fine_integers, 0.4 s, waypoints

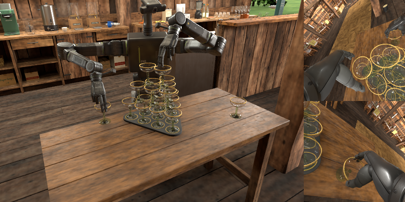R 467 -297 865, 0 0 -100, 98 20 0, 78, tips 15 4 125, 24 98 126, 6 96 125, -10 40 60, -21 40 54. L 482 52 1107, 2 1 -100, -83 56 -2, 96, tips 15 12 123, 24 -106 124, 6 -106 125, -10 -41 63, -22 -40 58. Base. Camera 1598 -119 1423, -90 8 -43, 9 100 -2
46684,-29695,86482,19815,24376,-17,7839,1534,381,12527,2396,9813,12594,600,9627,12545,-955,3968,5954,-2102,3956,5368,48223,5244,110674,-14683,27518,-89,9600,1519,1228,12270,2397,-10596,12418,612,-10600,12534,-1036,-4126,6347,-2207,-3973,5760,0,0,0

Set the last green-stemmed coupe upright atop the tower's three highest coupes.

46016,-26577,94502,18712,25264,26,6383,1735,4550,11995,2202,7805,12808,601,7376,12267,-951,4064,5674,-2113,4076,5194,47947,14259,109973,-13636,28190,-27,9600,1511,1241,12265,2400,-10597,12458,605,-10618,12531,-1033,-4005,6559,-2161,-3941,5854,1,9,-3
